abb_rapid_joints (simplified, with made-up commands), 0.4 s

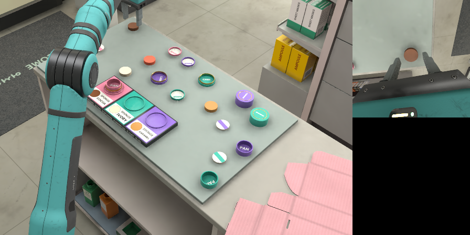R joints -28 34 57 0 89 28, 874 435 53, -1 0 -100, 0 100 0, 58. Base. Camera -144 -603 1014, 55 44 -72, 64 -77 2
MoveAbsJ [-28.2,34.1,56.8,-0.1,89.2,28.1], v10, fine, tool0;
g_MoveTo 58.5;
Set_base [0.0,0.0,0.0];

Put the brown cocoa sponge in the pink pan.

MoveAbsJ [-28.1,34.2,57.5,-0.1,88.3,28.1], v10, fine, tool0;
Set_base [-0.2,-0.1,0.0];
